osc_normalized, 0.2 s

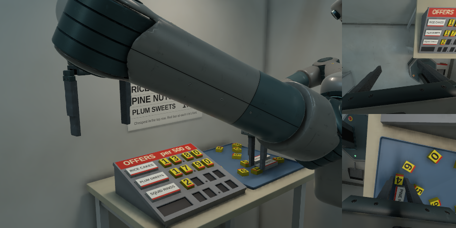R 478 -293 40, 0 0 -100, 99 -12 0, 40. L 500 417 336, 0 0 -100, 0 -100 0, 128. Base. Camera -121 850 510, 67 -72 -20, -73 -68 -2

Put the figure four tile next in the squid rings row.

[0.003, 0.000, -0.057, 0.000, 0.000, 0.000, 0.38, 0.000, 0.000, 0.000, 0.000, 0.000, 0.000, -1.00, 0.000, 0.000, 0.000]
